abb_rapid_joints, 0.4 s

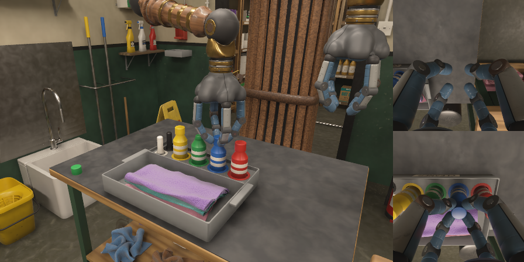R joints 16 67 -99 87 68 -80 30, 634 68 138, 0 1 -100, 71 71 0, 22, tips 0 -20 179, 21 1 178, 0 22 178, -21 -1 178. L joints 75 73 -102 126 69 -90 7, 514 340 248, 0 0 -100, -70 71 0, 40, tips 0 30 179, 30 0 179, 0 -30 178, -30 0 179. Torso joints 504. Base. Camera 1231 398 428, -77 -52 -37, -56 83 0
T_ROB_R: MoveAbsJ [16.2,67.4,-98.7,87.2,67.6,-80.5,29.7], vmax, fine, tool0;
T_ROB_R: g_MoveTo 22.1;
T_ROB_R: Set_thumb [0.0,-19.6,178.6];
T_ROB_R: Set_index [20.8,1.3,177.8];
T_ROB_R: Set_middle [0.1,22.0,178.0];
T_ROB_R: Set_ring [-21.0,-1.2,177.7];
T_ROB_L: MoveAbsJ [75.0,73.4,-102.1,126.0,69.4,-90.3,7.4], vmax, fine, tool0;
T_ROB_L: g_MoveTo 40.2;
T_ROB_L: Set_thumb [0.0,30.0,178.6];
T_ROB_L: Set_index [30.1,-0.1,179.4];
T_ROB_L: Set_middle [-0.5,-29.7,178.5];
T_ROB_L: Set_ring [-29.8,0.2,178.7];
Set_torso [503.9];
Set_base [0.0,0.0,0.0];

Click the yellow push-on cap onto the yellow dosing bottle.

T_ROB_R: MoveAbsJ [16.5,67.7,-98.4,88.2,67.7,-81.2,30.2], vmax, fine, tool0;
T_ROB_R: g_MoveTo 7.3;
T_ROB_R: Set_thumb [0.0,3.5,164.5];
T_ROB_R: Set_index [-10.2,-0.3,157.8];
T_ROB_R: Set_middle [-0.4,-9.7,158.2];
T_ROB_R: Set_ring [9.1,-0.2,158.6];
T_ROB_L: MoveAbsJ [75.2,73.5,-102.1,126.3,69.4,-90.3,7.6], vmax, fine, tool0;
T_ROB_L: g_MoveTo 39.9;
T_ROB_L: Set_thumb [0.0,30.1,178.6];
T_ROB_L: Set_index [30.0,-0.1,179.4];
T_ROB_L: Set_middle [-0.4,-29.4,178.3];
T_ROB_L: Set_ring [-29.9,0.3,178.7];
Set_base [0.2,0.0,0.0];
